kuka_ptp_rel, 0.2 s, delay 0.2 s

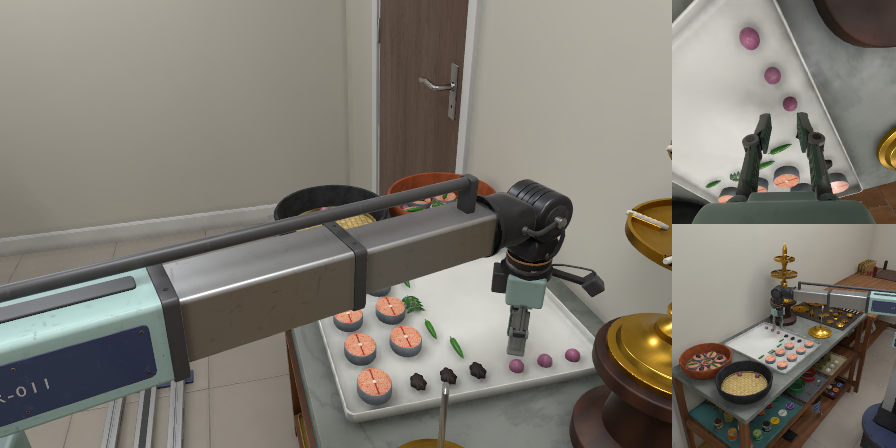R joints 74 87 182 177 0 -87 44, 279 -787 59, 0 0 -100, -88 47 0, 33. Torso joints 613. Base. Camera -326 -384 647, 86 -17 -48, -21 -98 -3

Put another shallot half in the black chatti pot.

PTP_REL {A1 0.10, A2 -0.02, A3 -0.1, A4 -0.1, A5 0.23, A6 0.14, A7 0.01}
